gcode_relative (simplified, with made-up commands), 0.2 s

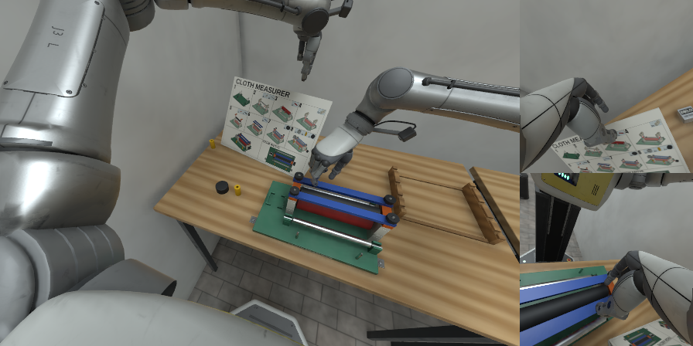R 498 -24 167, -1 -1 -100, -70 72 0, 24, tips 14 23 134, 16 79 135, 7 47 80, -11 44 71. L 765 107 341, 0 0 -100, -100 -1 0, 24, tips 14 -23 134, 16 -79 136, 7 -47 80, -11 -43 71. Base. Camera 131 28 543, 64 24 -73, 35 -94 0

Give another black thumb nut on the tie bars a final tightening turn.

T1 G91 G1 X9.2 Y40.2 Z-1.8 A0.3 B0.2 C0.4 S24.3
T2 G91 G1 X0.2 Y0.7 Z-0.2 A0.0 B0.0 C0.0 S23.7
